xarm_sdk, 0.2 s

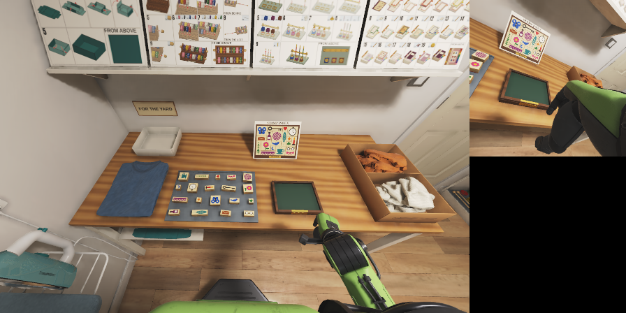R 324 -277 204, 3 0 -100, 90 -43 3, 29, tips 15 16 124, 15 76 125, 6 44 75, -10 40 66. Base. Head 1 49. Camera 123 1 829, 66 1 -75, 2 -100 0
arm.set_servo_cartesian([323.7, -276.5, 203.6, 178.4, -0.9, 64.9])
arm.set_gripper_position(253)
arm.move_thumb(14.9, 16.5, 124.3)
arm.move_index(14.8, 76.3, 125.1)
arm.move_middle(6.0, 43.8, 74.5)
arm.move_ring(-10.0, 40.5, 66.3)
base.move(0.0, 0.0, 0.0)
head.move(1.3, 48.8)

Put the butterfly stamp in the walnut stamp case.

arm.set_servo_cartesian([326.9, -276.6, 202.9, 178.4, -0.7, 64.8])
arm.set_gripper_position(252)
arm.move_thumb(15.2, 16.1, 124.2)
arm.move_index(14.6, 76.4, 125.1)
arm.move_middle(5.9, 43.8, 74.6)
arm.move_ring(-10.0, 40.7, 65.9)
base.move(0.0, 0.0, 2.9)
